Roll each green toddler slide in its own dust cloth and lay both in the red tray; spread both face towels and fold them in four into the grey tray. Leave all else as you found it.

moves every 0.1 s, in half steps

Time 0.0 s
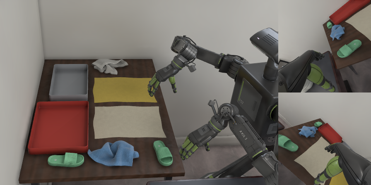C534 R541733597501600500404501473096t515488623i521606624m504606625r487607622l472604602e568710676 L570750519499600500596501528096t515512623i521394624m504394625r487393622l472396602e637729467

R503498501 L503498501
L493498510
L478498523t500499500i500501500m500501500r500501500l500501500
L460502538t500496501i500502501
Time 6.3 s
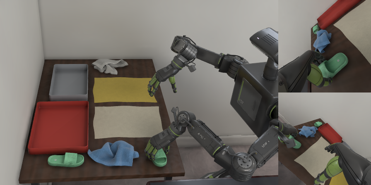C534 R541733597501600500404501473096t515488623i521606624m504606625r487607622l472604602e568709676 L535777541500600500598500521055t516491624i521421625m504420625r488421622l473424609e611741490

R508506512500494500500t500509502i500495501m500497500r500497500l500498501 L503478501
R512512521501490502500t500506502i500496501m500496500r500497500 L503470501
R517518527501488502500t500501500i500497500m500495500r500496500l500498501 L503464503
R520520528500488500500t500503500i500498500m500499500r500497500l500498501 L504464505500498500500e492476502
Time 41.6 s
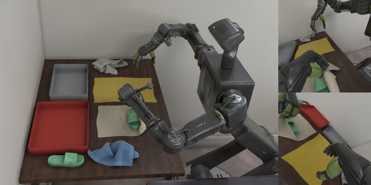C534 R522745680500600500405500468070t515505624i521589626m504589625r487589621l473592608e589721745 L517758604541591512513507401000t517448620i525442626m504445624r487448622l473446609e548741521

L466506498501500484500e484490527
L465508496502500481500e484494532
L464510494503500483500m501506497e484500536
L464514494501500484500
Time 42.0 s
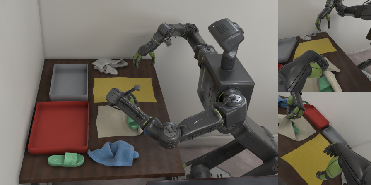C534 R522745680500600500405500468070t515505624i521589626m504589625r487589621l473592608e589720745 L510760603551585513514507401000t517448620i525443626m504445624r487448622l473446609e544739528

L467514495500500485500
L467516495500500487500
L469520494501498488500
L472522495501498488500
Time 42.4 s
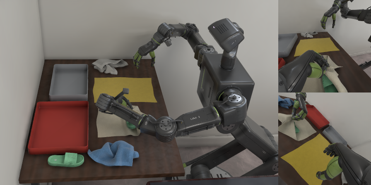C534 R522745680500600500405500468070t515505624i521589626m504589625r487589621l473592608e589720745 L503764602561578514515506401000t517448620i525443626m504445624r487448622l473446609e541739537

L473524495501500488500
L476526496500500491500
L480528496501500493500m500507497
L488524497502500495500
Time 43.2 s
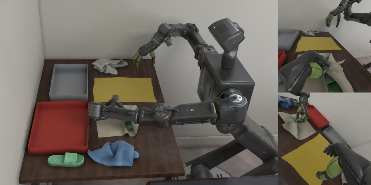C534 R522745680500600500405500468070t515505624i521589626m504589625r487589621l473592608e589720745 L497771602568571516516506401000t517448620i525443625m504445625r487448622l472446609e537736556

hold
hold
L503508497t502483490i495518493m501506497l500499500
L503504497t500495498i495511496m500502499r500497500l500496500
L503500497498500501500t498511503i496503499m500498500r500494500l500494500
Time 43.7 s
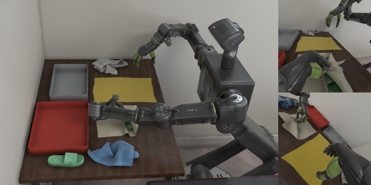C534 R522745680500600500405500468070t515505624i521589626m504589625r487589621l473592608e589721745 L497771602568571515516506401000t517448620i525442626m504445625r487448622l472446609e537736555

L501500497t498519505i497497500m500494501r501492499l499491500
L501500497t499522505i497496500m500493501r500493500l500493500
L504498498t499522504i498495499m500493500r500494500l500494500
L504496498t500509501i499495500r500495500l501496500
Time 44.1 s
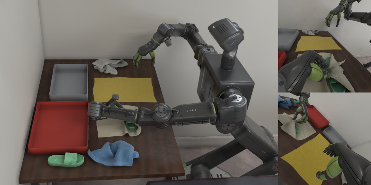C534 R522745680500600500405500468070t515505624i521589626m504589625r487589621l473592608e589721745 L497771602568572515516505401016t515469625i520439625m504438625r487439622l472436609e537736555

Li500496500m500496500r500495500l500495500
L502496499499500503500t500501499i501496500m500497500r500496500l500496500
Lt500503499i501495500m500495500r500494500l500495500
Ll500496500
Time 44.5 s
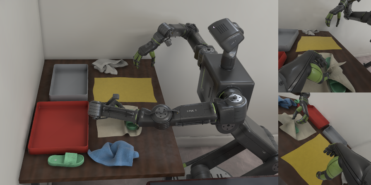C534 R522745680500600500405500468070t515505624i521589626m504589625r487589621l473592608e589720745 L497770602567572514516505401025t515473624i521433625m504433625r487433622l472431609e537736554

Lt500505500i500495500m500495500r500495500l500495500
Ll500496500
Lt500505500i500495500m500495500r500495500l500495500
L501496497501500502500
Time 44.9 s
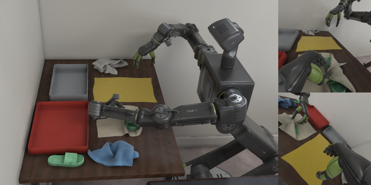C534 R522745680500600500405500468070t515505624i521589626m504589625r487589621l473592608e589720745 L497770602567572514516505401034t515478624i521428625m504428625r487428622l472426609e537736554

Lt500505500i500495500m500495500r500495500l500495500
L504494498
L504494498500500504500t500506500i500495500m500495500r500495500l500495500
L501490497500500509500
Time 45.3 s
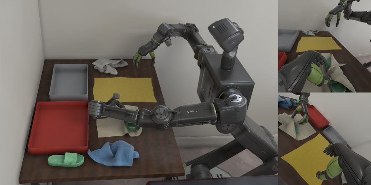C534 R522745680500600500405500468070t515505624i521589626m504589625r487589621l473592608e589720745 L497770602566574514515505401046t515484624i521422625m504422625r487422622l472420609e538736552

L498484496499500512500t500505500i500495500m500495500r500495500l500495500
L499476498499500512500t500504500
L498472496499500512500t500505500i500495500m500495500r500495500l500496500
L498472496499500512500l501499500
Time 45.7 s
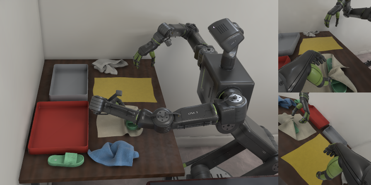C534 R522745680500600500405500468070t515505624i521589626m504589625r487589621l473592608e589720745 L495766601559579513515506401058t515489624i521417625m504417625r487416622l472414609e538735547

L500472496499498512500t500505500i500495500m500496500r500495500l500497500
L503474497498494514500m500497500l501499500
L505478496493488514500t500505500i500496500m500496500r500496500l501498500e509492452
L507480497491482515500r500497500l500498500
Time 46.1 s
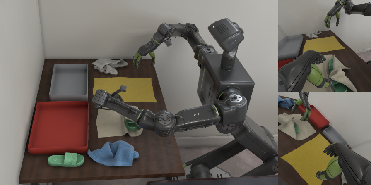C534 R522745680500600500405500468070t515505624i521589626m504589625r487589621l473592608e589720745 L495761601550585513519504402068t515495624i521412625m504412625r487411622l473411609e539734539

L509478496490476516500t500504500i500496500m500496500r500496500l499495498
L511478495488474517500
L512478497489476514500t500504500i500496500m500496500r500496500l500494498
L514480498489476514500
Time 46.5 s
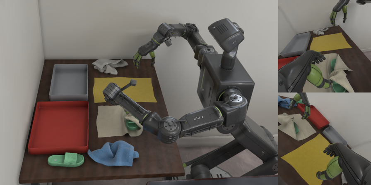C534 R522745679500600500405500468070t515505624i521589626m504589625r487589621l473592608e589721745 L496757600537592514536499407076t515499624i521408625m504408625r487407622l473409608e543732527

L516482497490476516500t500504500i500496500m500496500r500496500l499494497
L515484495490476516500
L514484496488474517500t500504500i500496500m500496500r500496500l499495498
L514488498488474517500
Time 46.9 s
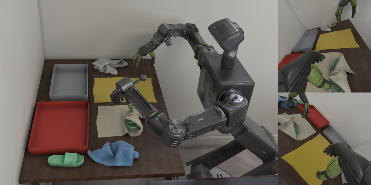C534 R522745680500600500405500468070t515505624i521589626m504589625r487589621l473592608e589721745 L498754600523597511554497416085t515503624i522403625m504404625r487403622l473405607e547728519

L514490498490476516500t500503500i499497500m500496500r500497500l500495498
L516494497491474513500
L516496497495472513500t500502500i500498500r500498500l500498499e511478482
L514498498497472512500
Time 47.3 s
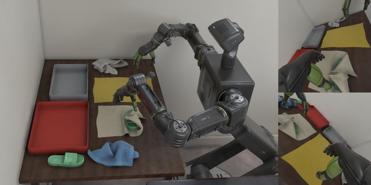C534 R522745680500600500405500468070t515505624i521589626m504589625r487589621l473592608e589720745 L501753599510599508570499429092t514507624i521399625m504400625r487400622l472401605e550724514

L514498498499472512500t501502500i500499500m500498500r500498500l500498499
L516500497499472512500
L516500497501472513500t500501500i500499500m500498500r500498500l500498499
L517498499501470513500t500501500i500499500
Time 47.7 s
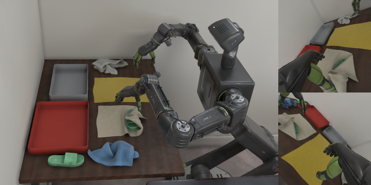C534 R522745680500600500405500468070t515505624i521589626m504589625r487589621l473592608e589720745 L503753599500600508582504443095t515509624i521398625m503398625r487398622l472399604e552722511

L517498499499470512500t500501500i500498500m501498500r500498500
L517500499499472512500t500501500
L517502499499472512500t500502500m500498500r500498500l500499499
L519502498501470511500
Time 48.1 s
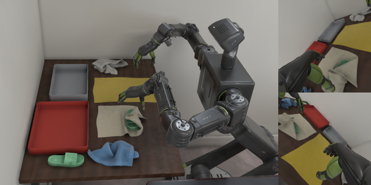C534 R522745680500600500405500468070t515505624i521589626m504589625r487589621l473592608e589720745 L506753599488599507593514465096t515510624i521398625m504396625r487395622l472398603e551722512

L520502500501470511500t500502500i500497499m500498500r500498500l500498499
L520502500499470512500
L517502499499472512500t500501500i500497499e483490530
L515502500500478509500m500499500
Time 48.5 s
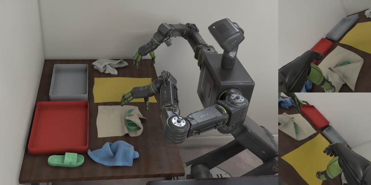C534 R522745680500600500405500468070t515505624i521589626m504589625r487589621l473592608e589721745 L509754599479598504596522484096t515512623i521396625m504394625r487393622l472396603e548721517

L511502499499484507500
L506500499500492504500
hold
L501498497500500500500
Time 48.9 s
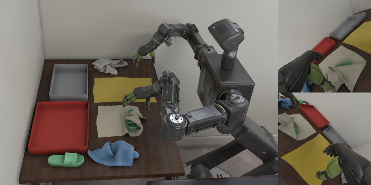C534 R522745680500600500405500468070t515505624i521589626m504589625r487589621l473592608e589721745 L511754599474597502596526493096t515512623i521395624m504394625r487393622l472396602e546721519

hold
hold
L504502498500496504500
L504506498500494509500
L504512498499490516500
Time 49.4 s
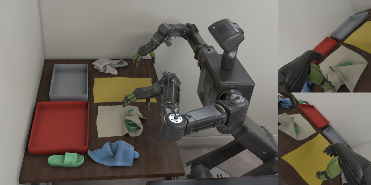C534 R522745680500600500405500468070t515505624i521589626m504589625r487589621l473592608e589721745 L511755599472596501596528495096t515512623i521395624m504394625r487393622l472396602e546721520

L505516496498486521500
L505520497499486522500
L504522498499486522500
L502524499499488518500
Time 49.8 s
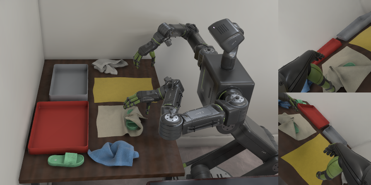C534 R522745680500600500405500468070t515505624i521589626m504589625r487589621l473592608e589721745 L511758599458591497590542504096t515512623i521395624m504394625r487393622l472396602e543725525

L504526498500490515500t500499500i500501500r500501500
L503532497501494511500m500501500
L502536499498500505500t500498501m500502500l500501500e498514510
L499536498499500503500t500500501
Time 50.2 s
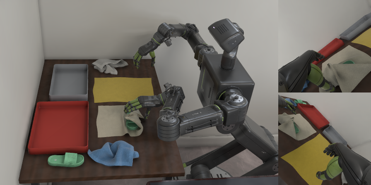C534 R522745680500600500405500468070t515505624i521589626m504589625r487589621l473592608e589721745 L511766599449586494585551509096t515511623i521400626m504395625r487394622l472396603e542730529

L499530498500500504500t500498501i500498500m500503500r500502500l500502501
L501524497m500502500l500503502
L499512498t500496501i500501500m500504500r500504500l500502501
L499508498t500492502m500502500l500502501
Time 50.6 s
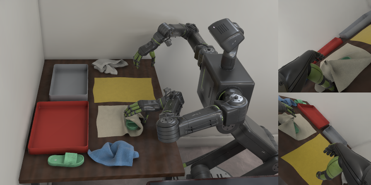C534 R522745680500600500405500468070t515505624i521589626m504589625r487589621l473592608e589721745 L510771599447585494584553509095t515508624i521399626m504398625r487397622l472399604e542733529

L501506497t500496500i500503500m500504500r500503500l500499500
L501504497t500494501i500503500m500502500r500504500l500502501
L499502498t500485501i500508501m500504500r500506500l500504502
L499502498t500499500i501500500m500501500r500504500
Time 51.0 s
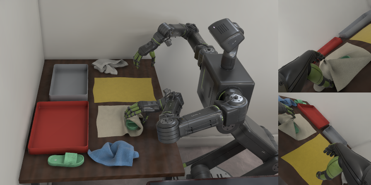C534 R522745680500600500405500468070t515505624i521589626m504589625r487589621l473592608e589721745 L510772599447585494584553509081t515499626i521404626m504401625r487403622l472401605e543734529

L499502498t500492500i500504500m500504500r500504500l500504502
Lt501481499i500511501m500507500r500503500l500503502
L501500497t502467497i499518501m500511500r500503500l500503501
L501500497t502471494i500517499m500511499r500505500l500504502
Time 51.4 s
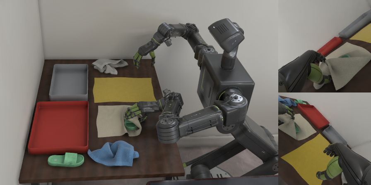C534 R522745680500600500405500468070t515505624i521589626m504589625r487589621l473592608e589721745 L510773599447585494584553509050t516478625i521416627m504409625r487407622l472406608e543734529

Lt501477492i500519496m500517498r500513500l500511502
L499500498t500487495i500518496m500519498r500521500l500518501
Lt500495498i500513497m500512499r500514500l500514500
Lt499511503i500501500m500498501r500501500l500500501
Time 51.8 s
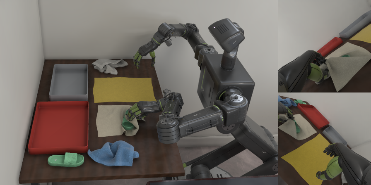C534 R522745680500600500405500468070t515505624i521589626m504589625r487589621l473592608e589721745 L510773599447584494584554509019t516462621i521427625m504430623r487426622l472425610e543734529

Lt499527504i500489501m500485502r500488500l500487500
Lt499531503i500485500m500483501r500486500l500486499
Li501485500
Li500493500m500495500
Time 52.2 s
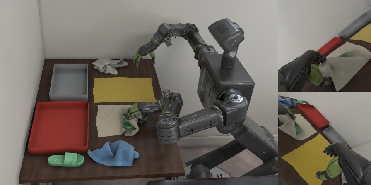C534 R522745680500600500405500468070t515505624i521589626m504589625r487589621l473592608e589721745 L509773599447585494584553509059t515489625i521415625m504414625r487413622l472411609e543734529

Li500499500
L502498499
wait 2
Lt500493500i500505500m500505500r500504500l500503500
Ll500503500
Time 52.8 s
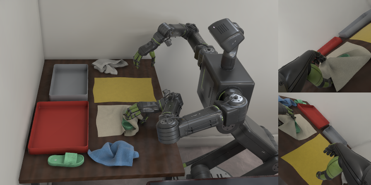C534 R522745680500600500405500468070t515505624i521589626m504589625r487589621l473592608e589721745 L509773599447585494584553509066t515493624i521413625m504413625r487412622l473412610e543734529

Li500505500m500505500r500504500l500502500
Lt500495500i500505500m500505500r500505500l499499499
Lt500496500i500505500m500505500r500505500l499497498
Lt500496500i500505500m500505500r500505500l499497498
